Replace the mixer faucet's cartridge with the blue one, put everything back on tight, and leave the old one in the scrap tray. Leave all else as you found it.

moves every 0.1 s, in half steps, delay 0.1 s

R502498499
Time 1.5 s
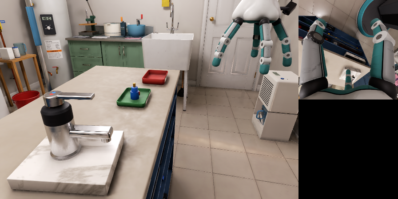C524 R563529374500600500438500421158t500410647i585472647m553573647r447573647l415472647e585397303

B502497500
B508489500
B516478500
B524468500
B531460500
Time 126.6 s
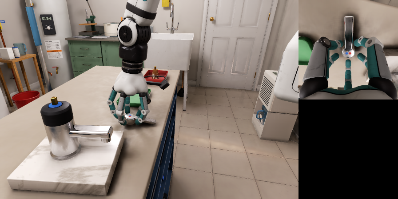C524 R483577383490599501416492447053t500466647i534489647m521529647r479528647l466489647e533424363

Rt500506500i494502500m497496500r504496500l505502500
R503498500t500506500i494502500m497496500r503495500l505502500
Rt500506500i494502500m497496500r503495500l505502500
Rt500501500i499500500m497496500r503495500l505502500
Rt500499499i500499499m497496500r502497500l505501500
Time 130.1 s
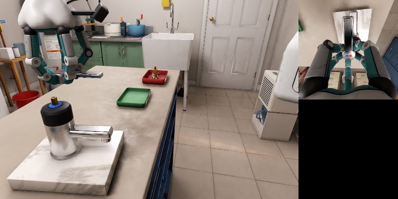C524 R453530344500600500410500456029t500477645i524493645m514518645r487517645l481494645e539413339

R495516489
R500506497500500500500
hold
hold
hold
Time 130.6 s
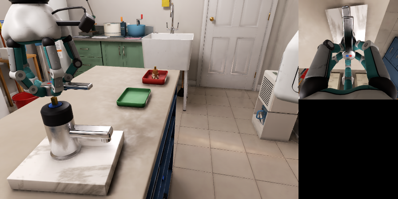C524 R450534340501600500410501457029t500477645i524493645m514518645r487517645l481494645e535416337

R503504500
R503512500
R503516500
R503516500
R504516499
R504518499
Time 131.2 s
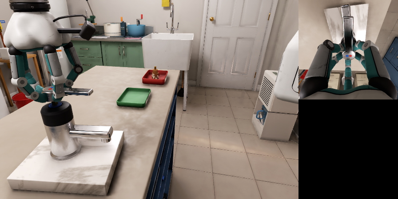C524 R450538340501600500410501457029t500477645i524493645m514518645r487517645l481494645e534417337

R503522500
R504526502
R504538502500500500500i458513465m473464463r526464462l541513462
R504546502
R506546501
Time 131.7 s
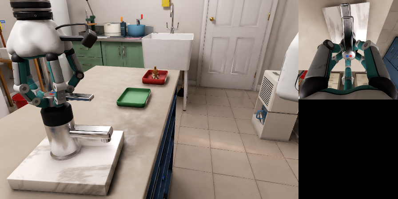C524 R450540340500600500410500457028t500477645i524493644m514518645r487517645l481494645e532418337

hold
hold
R504532502
R504518502
R506506501
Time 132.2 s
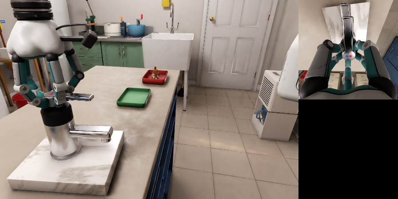C524 R450540340500600500410500457028t500477645i524493644m514518645r487517645l481494645e532419337

R506494501
R504492499
hold
hold
Rt500518491i476507486m484479485r516479485l524508485
Rt500499500i499500500m500499500r500499500l501500500
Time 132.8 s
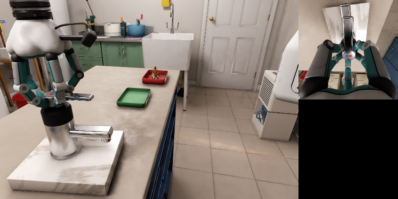C524 R450540340501600500410500457029t500477645i524493645m514518645r487517645l481494645e533418337

Ri500499500m500499500r500499500l500500499
Ri500500499m500500499r500500499l500500499
Rt500500499m500500499l500500499
Rt500500499i500500499m500500499r500500499
Rt500496499i503498499m502503499r498503499l496499499
R503492500t500490500i509496500m505508500r494509500l488496500
R503482500t500484501i514493501m508513500r491514500l482494500
